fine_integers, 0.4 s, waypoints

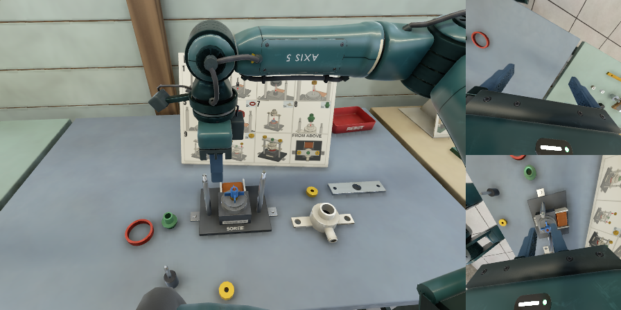R 407 -75 961, 0 1 -100, 98 -20 0, 28. L 401 348 1014, 0 0 -100, 0 100 0, 110. Base. Head -16 42. Camera 110 -23 1264, 72 -20 -67, -27 -96 0
40712,-7526,96140,-24270,-19810,-188,2832,40140,34784,101436,-9,31413,-24,11000,0,0,0,-2741,7293

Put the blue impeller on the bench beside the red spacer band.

40489,-10920,91386,-24283,-19817,-44,2832,40151,34791,101423,-10,31414,-10,11000,6,-6,2,-2738,7293
